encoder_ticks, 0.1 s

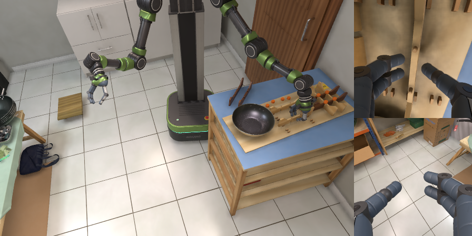R joints 42 26 102 60 -94 65, 645 -525 268, 79 -20 -57, -25 -97 0, 32, tips 0 -25 146, 12 24 147, -12 24 147. L joints 35 50 40 9 -58 163, 657 608 48, -13 -5 -99, 93 35 -13, 24, tips 0 21 145, 12 -20 147, -12 -19 146. Torso joints 572. Base. Camera 1598 -10 1206, -65 -6 -76, 1 100 -8
2523,2346,3209,2727,981,2791,32,0,-25,146,12,24,147,-12,24,147,2444,2616,2497,2152,1387,3902,24,0,21,145,12,-20,147,-12,-19,146,572,0,0,2048

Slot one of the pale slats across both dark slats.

2524,2346,3209,2727,981,2791,32,0,-25,146,12,24,147,-12,24,147,2444,2617,2485,2154,1400,3899,23,0,21,145,12,-20,147,-12,-19,146,572,0,0,2048
